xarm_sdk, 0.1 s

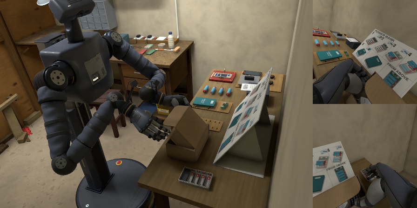R 504 -136 164, 59 46 -66, 67 -74 7, 79, tips 15 0 124, 21 94 125, 4 94 125, -12 94 121, -28 95 107. L 555 39 118, 76 -44 -47, -50 -87 0, 0, tips 15 -37 124, 22 -53 126, 4 -51 124, -12 -52 121, -27 -49 109. Base. Camera 877 -850 780, -40 74 -53, 91 41 -12
right.set_servo_cartesian([503.5, -136.1, 163.6, 173.8, -48.1, 46.5])
right.set_gripper_position(703)
right.move_thumb(14.7, -0.3, 124.2)
right.move_index(20.7, 94.2, 125.3)
right.move_middle(4.5, 94.1, 125.4)
right.move_ring(-12.1, 94.5, 121.3)
right.move_little(-28.3, 94.7, 107.2)
left.set_servo_cartesian([554.6, 39.2, 117.8, 179.5, -61.7, -29.4])
left.set_gripper_position(2)
left.move_thumb(15.4, -36.6, 124.4)
left.move_index(21.7, -52.9, 126.1)
left.move_middle(3.9, -50.6, 123.7)
left.move_ring(-12.4, -52.3, 120.9)
left.move_little(-27.3, -49.2, 109.3)
base.move(0.0, 0.0, 0.0)

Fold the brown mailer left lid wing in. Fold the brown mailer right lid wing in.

right.set_servo_cartesian([513.5, -123.1, 183.2, 174.4, -39.4, 55.2])
right.set_gripper_position(707)
right.move_thumb(14.9, -0.1, 124.4)
right.move_index(20.6, 94.5, 125.3)
right.move_middle(4.5, 94.5, 125.4)
right.move_ring(-12.1, 95.0, 121.1)
right.move_little(-28.0, 94.6, 107.2)
left.set_servo_cartesian([554.9, 38.1, 114.6, 179.7, -61.0, -30.2])
left.set_gripper_position(0)
left.move_thumb(15.1, -50.4, 119.6)
left.move_index(20.2, -41.8, 121.7)
left.move_middle(4.2, -49.9, 123.4)
left.move_ring(-12.4, -52.1, 120.9)
